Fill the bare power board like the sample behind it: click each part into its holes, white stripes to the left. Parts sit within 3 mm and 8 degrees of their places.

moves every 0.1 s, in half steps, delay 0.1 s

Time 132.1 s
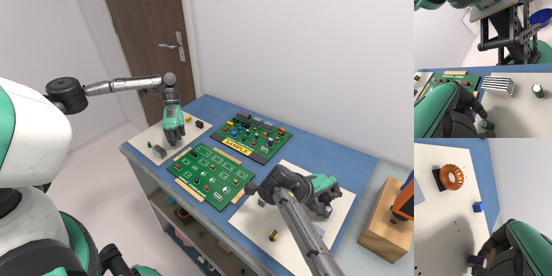C541 R564626322553579469554497584004t516534624i516560625m506545563r490542556l478542551e527568234 L455626401500600500497500600010t515471625i515436625m506456574r490460566l479461560e381570398

R500496500t500499500i500501500
Rt500498500i500502500
Rt500498500i500502500
Rt500498500i500502500
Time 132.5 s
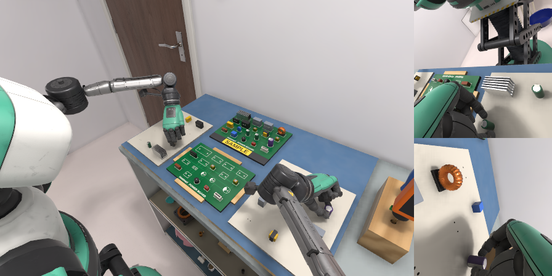C541 R564626322553579469554497584008t516531624i516562625m506545563r490542556l478542551e527567234 L455626401500600500497500600010t515471625i515436625m506456574r490460566l479461560e381570398

R500496500t500497500i500503500
R500488500t500494500i500505500m500500502r500500503l500498503
R500476500i499504500m500500506r500499504l500499503
R498462499m500500507r500498507l501498506
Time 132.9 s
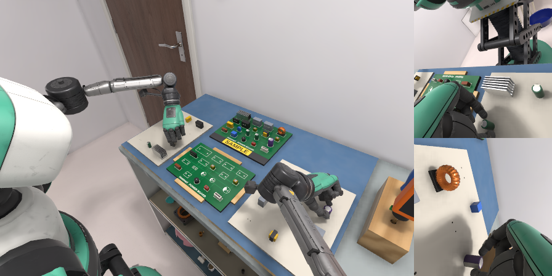C541 R564624322553579469554497584015t516526624i516567625m506544565r490542558l478541553e527567233 L455626401500600500497500600010t515471625i515436625m506456574r490460566l479461560e381570398

R498454499t499499500i499501500m500500506l500499503
R498458499i500501500m500500503r500500504l501498503
R500466500m500500502r500500502l500499503e498488495
R500480500m500500502r500500502e498486499
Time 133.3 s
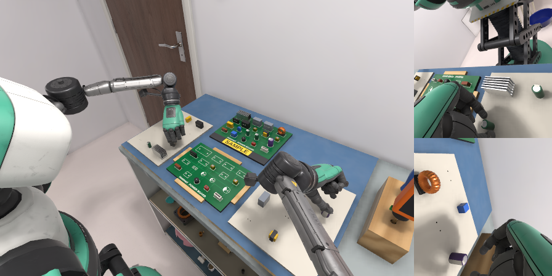C541 R564615322553579469554497584017t515525624i515569625m507544571r490541564l479539557e526565232 L454626401500600500497500600010t515471625i515436625m506456574r490460566l479461560e381570398

R500492500m500500502e499494497
Rm500500502r500500502l500500501
hold
R498498499t500497500i500503500m500500502 L500498500500502500500
R486494493501494503500t500496500i500504500 L500498500500514500500
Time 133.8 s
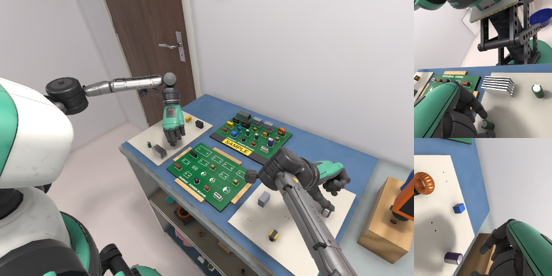C541 R564614322553579469554497584017t515525624i515569625m507544573r490540566l478539559e526564232 L454626401500600500497500600010t515471625i515436625m506456574r490460566l479461560e381570398

R469490487504484506500 L501498503500526500500
R454492475505464516500 L500498500500534500500
R448498470507444526500 L500498500500534500500
R446502469508432533500 L501498498500534500500
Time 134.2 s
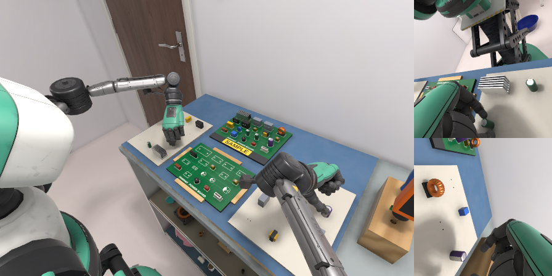C541 R557613319551584480539498592023t515521624i515573625m507544574r490541566l478539559e522568219 L454626401500600500516500599010t515471625i515436625m506456574r490460566l479461560e386570398

R452506471504428536500 L500498500500534500500
R454508475500426536500 L500500500500534500500e525494495
R457510478497426537500 L499500502502534501500
R456512480493426537500 L500500500502534501500
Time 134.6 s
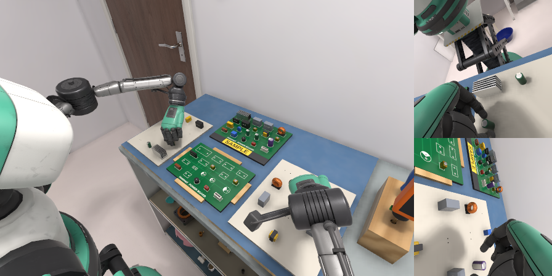C541 R546615314533594504489500599023t515521624i515573625m507544574r490540566l478539559e516573208 L455626401501600499539500592010t515471625i515436625m506456574r490460566l479461560e391570397

R454514481487426534500 L500500500500532500500
R451516482484428532500 L500500500500520500500
R448518483481432529500e529478546
R452520485484450519500
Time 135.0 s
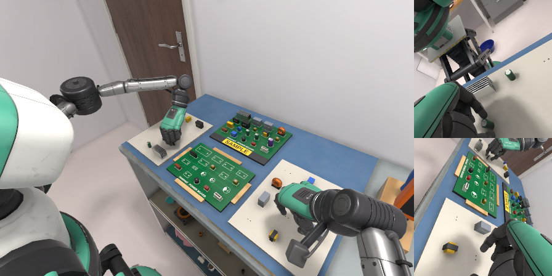C541 R535619310508600506442500581023t515521624i515573625m507544574r490541566l478539559e520571214 L455626401501600500555500583010t515471625i515436625m506456574r490460566l479461560e394570396

R460518487490472511500
R474514489495488506500
hold
hold
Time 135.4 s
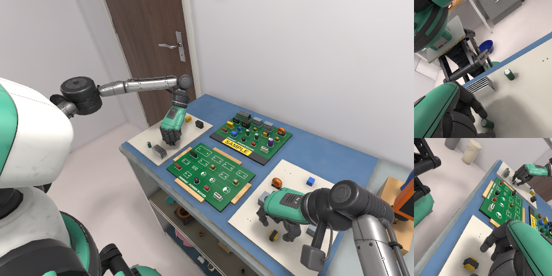C541 R528622308500600500427500569023t515521624i515573625m507544574r490541566l478539559e521570216 L455626401500600500555500583010t515471625i515436625m506456574r490460566l479461560e394570396

hold
R499512502t501506500i500496500 L499500497t500493499i500504500
R497526501499500502500 L497502496
R498530499t500506500i500496500 L497502496i500504500
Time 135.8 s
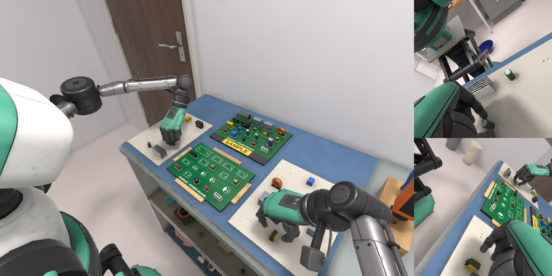C541 R528624308500600500427500569018t515525625i515571625m507544574r490541566l478539559e521571217 L454626401501600500555500583004t515467624i515438625m506456574r490460566l479461560e393570396

R500522500t500505500i500496500 L498500499t500496500i501505500
R500512500t500504500i500496500 Lt500501500i500501500
Rt500504500i500496500 Lt500496499i500504499m500500499r500500499l500500499
Rt500504500i500496500 Lt501491497i501508497m500500497r500500497l500500497
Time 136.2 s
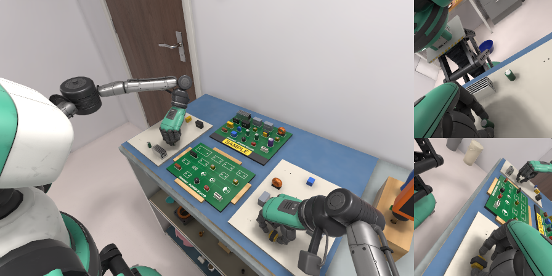C541 R528628308499600500427500569010t515530625i515566625m507544574r490541566l478539559e521571217 L454626401501600500555500583003t515466624i516440626m506456574r490460566l479461560e393570396

Rt500504500i500496500 Lt501487496i502511496l501500497
Rt500505500i500496500 Lt501487496i502513496m500500497r500500497
Rt500505500i500496500 Lm500500497r500500497l501499497
Rt500500499 Lt501491497m500500497
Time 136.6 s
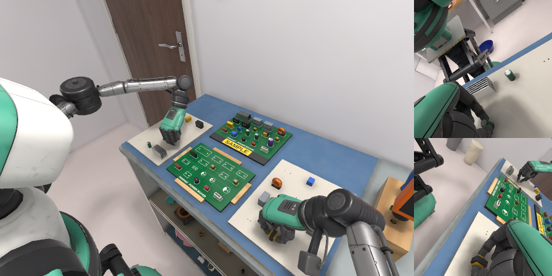C541 R528628308500600500427500569006t515532625i515563626m507544574r490540566l478539559e521571217 L454626401500600500555500583000t515462623i516444625m506456570r490460562l479461556e393570396

Rt500506498i500496499m500499499r500500499 Lm500500497r500500497
Rt500511496i501491497m500500497r500500497l501501498 L500498500m500500497r500500497l500500498
Rt501515496i502488496 L500492500m500500497l500500498
Ri502489496m500500497r500500497l501501497 L499482502t501489497m500500497r500499497
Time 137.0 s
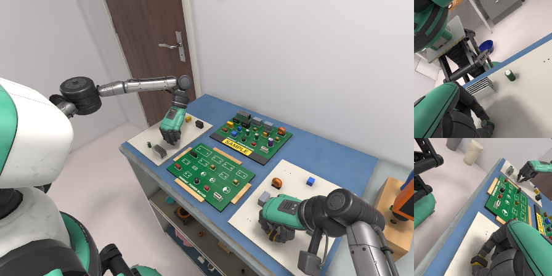C541 R528627308500600500427500569000t515536624i516559625m507544572r491540564l479539558e521571217 L454626401500600500555500583000t515462623i516445625m507456567r490460559l479460554e393570396

R500494500m500500497r499500497 L499470502m500500497l500499498
R500484500m500500497l500500498 L500462500m500500497e501480498
R500470500m500500497r500500497l500500498 L500464500i502510496m500499498r500499499
R499460497m500500497l500500498 L500472500t502489496l500499499
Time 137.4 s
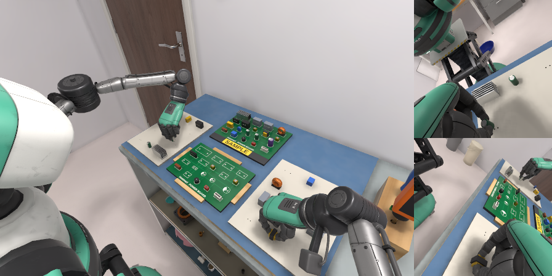C541 R528624308500600500427500569001t515536624i516560625m507544569r490540561l479540555e521571217 L454619401501600500555500583000t514463624i516443625m507456563r490459557l478459552e393566396

R498464499m500500497r500501497l500501498 L498484499
R500472500 Lr499499499
R500484500m500500497r500501497l500501498
L500500500
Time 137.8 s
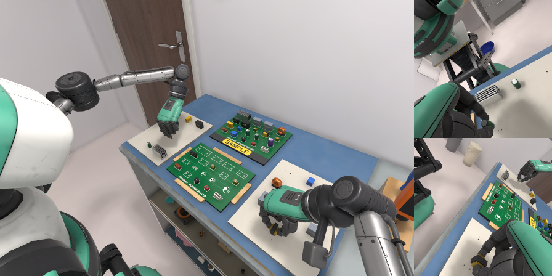C541 R528619308500600500427500569003t515535624i516561625m507544566r490541558l478541553e521570216 L454617401501600500555500583001t514464624i516442625m507455563r490458556l478458551e393566396

hold
Rm500501498r499501499l500501499
L500498500
L504490497499492502500
L507480490499482502500
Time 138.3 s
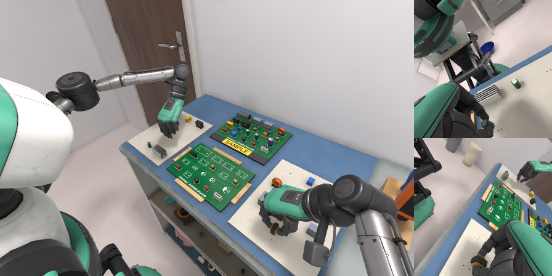C541 R528619308500600500427500569004t515534625i516562625m507545563r490542556l478542551e521570216 L454617401500600500554500584001t514465624i516441625m507455563r490458556l478458551e393566396

L515478479500460500500
L522484469498440499500e470494505
L527492464497426501500e463494506
L530496463497420501500e458498508
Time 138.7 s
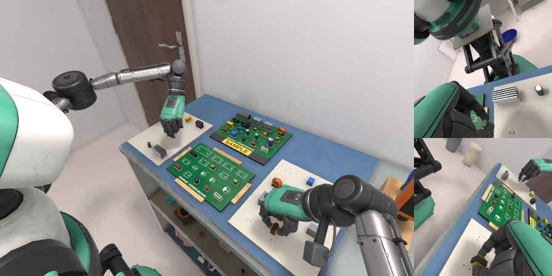C541 R528619308499600500427500569004t515534625i516562625m507545563r490542556l478542551e521570216 L459613395500600499519501598001t514465624i516441625m507455563r490458556l478458551e389565396

L530498462497418501500e447500507
L530500462497418501500e444498505
L529502461498418499500e445492504
L529502461498418499500
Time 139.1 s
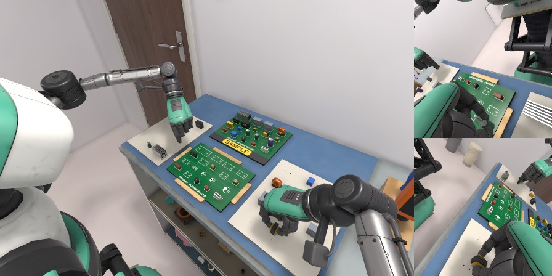C541 R528619308499600500427500569004t515534625i516562625m507545563r490542556l478542551e521570216 L465613387499600498462501593001t514465624i516441625m507455563r490458556l478458551e378564397

L530502459498418499500
L531504460498418499500
L531504460499418497500e463472493
L529504461499420497500e476462490
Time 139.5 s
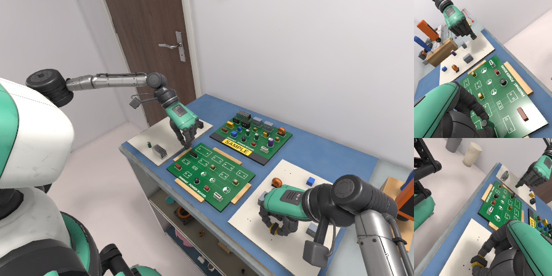C541 R528619308499600500427500569004t515534625i516562625m507545563r490542556l478542551e521570216 L472614379500600497417502556001t514465624i516441625m507455563r490458556l478458551e370560397

L528504462499424497500e491450487
L527504464499428497500e508442484
L524506465499430497500e526438479
L524506465498432499500e537456485
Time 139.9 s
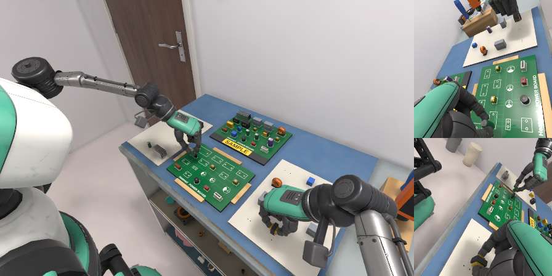C541 R528619308499600500427500569004t515534625i516562625m507545563r490542556l478542551e521570216 L477615372503600498400503508001t514465624i516441625m507455563r490458556l478458551e371549394

L525508463500430500500e549486496
L530508463500424500500e572496496
L532508462501420498500t503487496r500499500e590484485
L533510461501418498500e609474470
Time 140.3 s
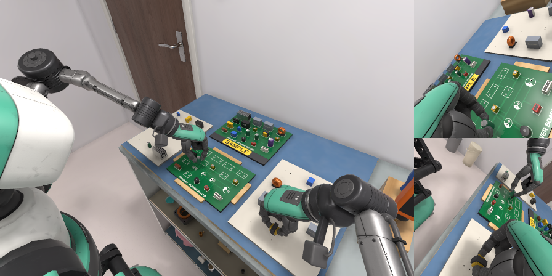C541 R528619308500600500427500569004t515534625i516562625m507545563r490542556l478542551e521570216 L483617364504600499410503457001t515465624i516441625m507455563r490458556l478458551e385546392

L532512462503420499500e618476456
L531516464503422499500e621486446
L527520469503432499500e603498451
L520522479501452498500e575508462
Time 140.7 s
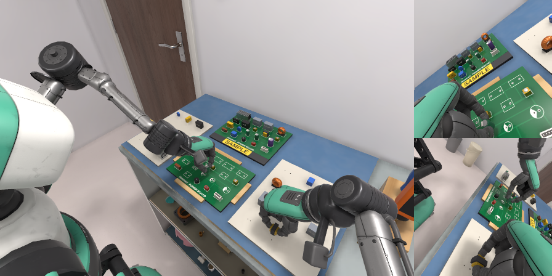C541 R528619308499600500427500569004t515534625i516562625m507545563r490542556l478542551e521570216 L490620357505600502445505417001t515465624i516441625m507455563r490457556l478458551e408543382

L509522487500474500500
L502514496500490500500
L500502500
hold
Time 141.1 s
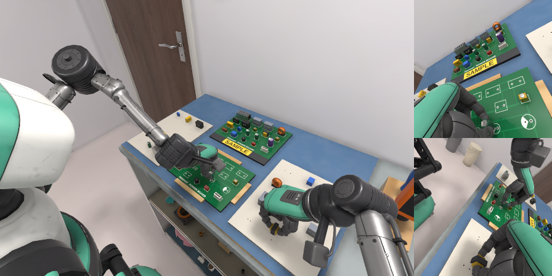C541 R528619308499600500427500569004t515534625i516562625m507545563r490542556l478542551e521570216 L491623355505600503455505411001t515465624i516441625m507455563r490457556l478458551e414544379

hold
L502502496499510502500
L502504492501518503500
L501504494
L499504497500506500500
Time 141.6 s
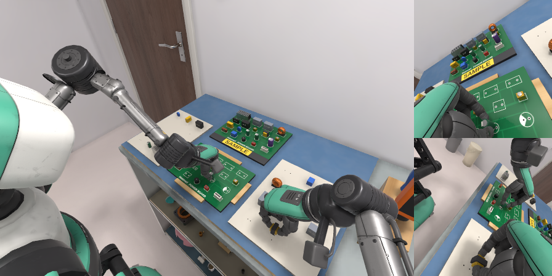C541 R528619308499600500427500569004t515534625i516562625m507545563r490542556l478542551e521570216 L491624354504600503448505414001t515465624i516441625m507455563r490457556l478458551e413545380

L500506500
L500508500
L500510500
L500512500
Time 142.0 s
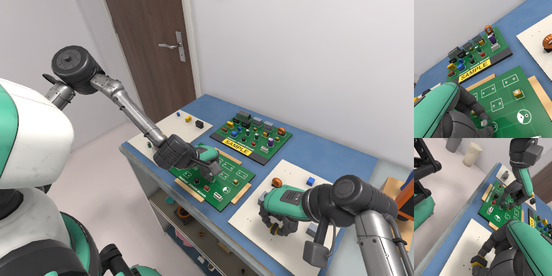C541 R528619308500600500427500569004t515534625i516562625m507545563r490542556l478542551e521570216 L491624354504600503447505415001t515465624i516441625m507455563r490457556l478458551e413545380

Rt503514495r500501499 L500512500
hold
hold
L500502500
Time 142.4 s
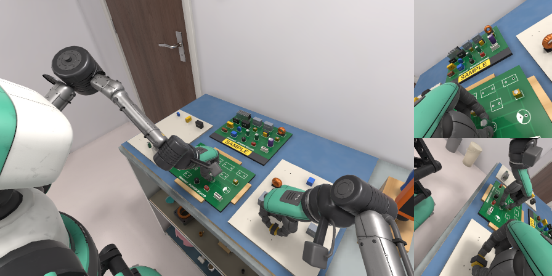C541 R528619308500600500427500569004t516534624i516562625m507545563r490543556l478542551e521570216 L492625354505600503447505415001t515465624i516442625m507455563r490457556l478458551e413545380

L500494500
L498494499497502496500
L498496499497502492500
L498500499
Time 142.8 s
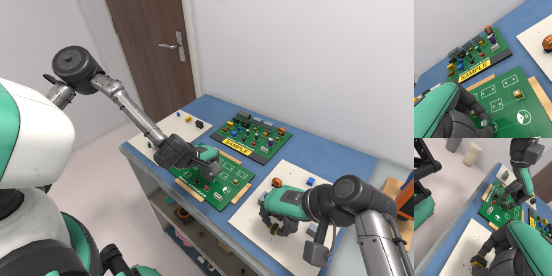C541 R528619308499600500427500569004t516534624i516562625m507545563r490543556l478542551e521570216 L491624354506600502447505415001t515465624i516441625m507455563r490457556l478458551e411545381

Rt501513496 L498502499
L500504500
L500508500
L500510500
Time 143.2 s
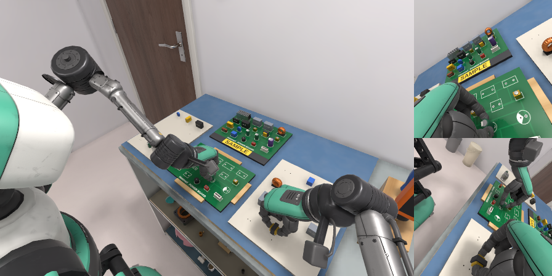C541 R528619308500600500427500569005t516534624i516562625m507545563r490543556l478542551e521570216 L492624354508600501447505415001t515465624i516442625m507455563r490457556l478458551e412546381

L498512499
hold
hold
hold
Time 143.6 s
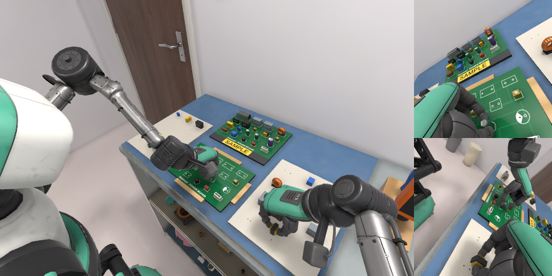C541 R528619308500600500427500569005t516534624i516562625m507545563r490543556l478542551e521570216 L491625354508600502447506415001t515465624i516442625m507455563r490457556l478458551e412546381

L497512501t503481493i503517493e504498496
L497514501t503480493i503519493
L497516501t503480492
hold
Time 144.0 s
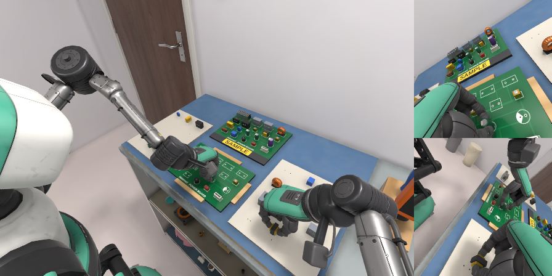C541 R528618308500600500427500569005t516534624i516562625m507545563r490543556l478542551e521570216 L491625354509600502447506416001t516464624i518441625m507455563r490457556l478458551e412545381

L497516501
L498516499
Lt502483494i502521491
hold
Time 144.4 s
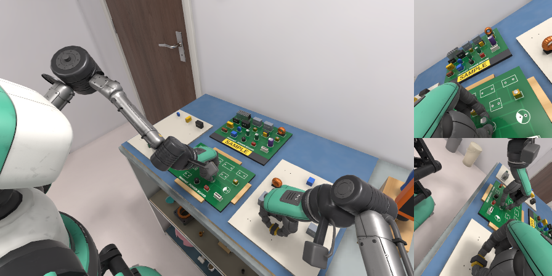C541 R528619308500600500427500569005t516534624i516562625m507545563r490543556l478542551e521570216 L491625354509600502447506415000t516462623i518440626m507455563r490457556l478458551e412545381

hold
hold
L496516498
L496516496
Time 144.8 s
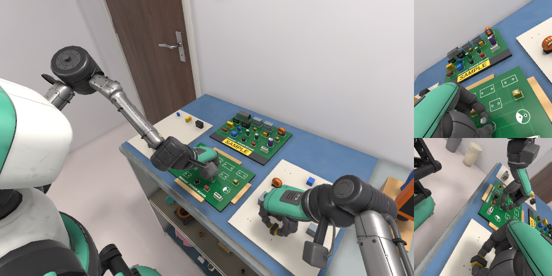C541 R528619308500600500427500569005t516534624i516562625m507545563r490543556l478542551e521570216 L491625354509600502447506415000t516462623i518440626m507455563r490457556l478458551e412545381

Rt500513495
hold
hold
L495518497t503480492i502527488
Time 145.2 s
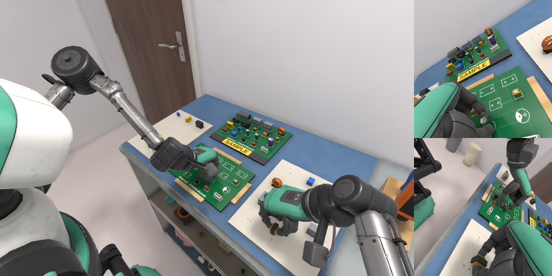C541 R528619308500600500427500569005t515534624i516562625m507545563r490543556l478542551e521570216 L491625354509600502447506415000t516462623i518440626m507455563r490457556l478458551e412545381

L494520495t503479492i502528487
L492522494i502527488
Lt502478491
L494522495
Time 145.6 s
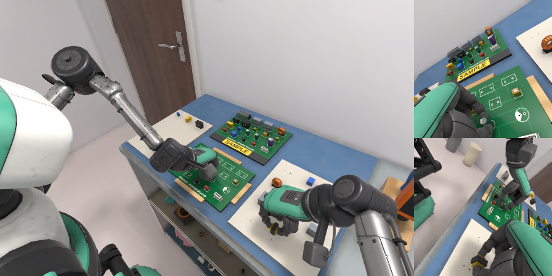C541 R528618308500600500427500569005t514534624i516562625m507545563r490543556l478542551e521570216 L491626353509600502447507415000t516462623i518440626m507455563r490457556l478458551e412546381

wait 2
L495516497
hold
L495518497
L496520498
